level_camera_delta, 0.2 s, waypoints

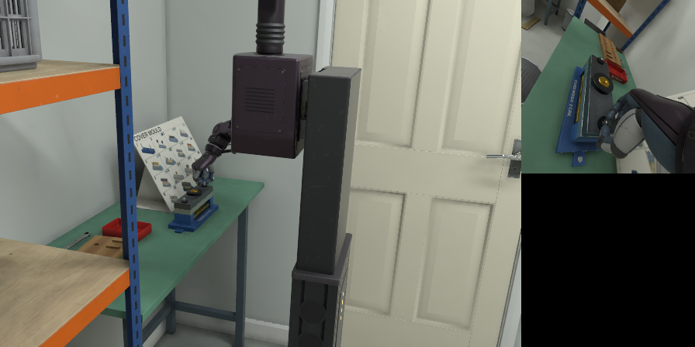R -183 570 1680, 0 100 0, -72 0 -69, 5, tips 15 27 90, 15 51 91, 5 36 62, -8 34 55, -18 33 50. Base. Camera 663, 1 30 96, 100 -4 0

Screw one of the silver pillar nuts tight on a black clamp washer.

R500500500500500500495t501506497i502492496m500500497r500500497l501500498 B500500500
